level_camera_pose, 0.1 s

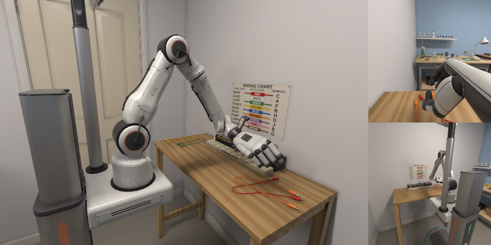R 390 346 679, 65 74 -18, 14 -34 -93, 7, tips 25 46 155, 25 88 157, 9 62 105, -14 57 94, -31 55 85. Base. Camera 472, 0 24 97, 100 -1 0
R598587420565574482514466407007t500500500i500500500m500500500r500500500l500500500 B500500500

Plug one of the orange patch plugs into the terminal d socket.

R597591415561576477492477403007t499500500l501500500
